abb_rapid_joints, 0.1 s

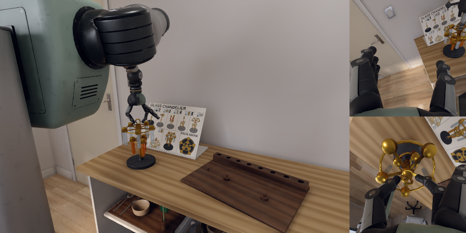R joints 107 -7 -131 70 -53 30 -134, 587 31 1042, -1 0 -100, 58 -82 -1, 32, tips 0 -26 145, 23 100 131, 0 24 146, -23 102 129. L joints -31 32 66 142 -68 -4 136, 425 412 1217, 89 -24 -38, -40 -81 -43, 126, tips 0 76 145, 23 -74 147, 0 -74 147, -23 -74 147. Torso joints 880. Base. Camera -352 -468 1345, 92 29 -26, 29 -96 -3
T_ROB_R: MoveAbsJ [106.8,-6.8,-130.8,70.3,-53.5,29.6,-134.5], vmax, fine, tool0;
T_ROB_R: g_MoveTo 32.0;
T_ROB_R: Set_thumb [0.0,-25.6,144.6];
T_ROB_R: Set_index [23.0,100.2,131.3];
T_ROB_R: Set_middle [0.0,24.1,146.2];
T_ROB_R: Set_ring [-23.0,102.2,129.1];
T_ROB_L: MoveAbsJ [-31.5,32.2,65.7,142.2,-68.3,-4.2,135.6], vmax, fine, tool0;
T_ROB_L: g_MoveTo 126.1;
T_ROB_L: Set_thumb [0.0,75.7,144.9];
T_ROB_L: Set_index [23.0,-74.1,146.5];
T_ROB_L: Set_middle [0.0,-74.1,146.5];
T_ROB_L: Set_ring [-23.0,-74.1,146.5];
Set_torso [879.5];
Set_base [0.0,0.0,0.0];

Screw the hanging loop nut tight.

T_ROB_R: MoveAbsJ [109.8,-8.9,-136.5,71.9,-46.3,33.1,-155.9], vmax, fine, tool0;
T_ROB_R: g_MoveTo 28.9;
T_ROB_R: Set_thumb [0.0,-23.1,144.6];
T_ROB_R: Set_index [23.0,102.3,129.3];
T_ROB_R: Set_middle [0.0,21.6,146.2];
T_ROB_R: Set_ring [-23.0,101.6,129.6];
Set_base [0.1,-0.1,0.0];
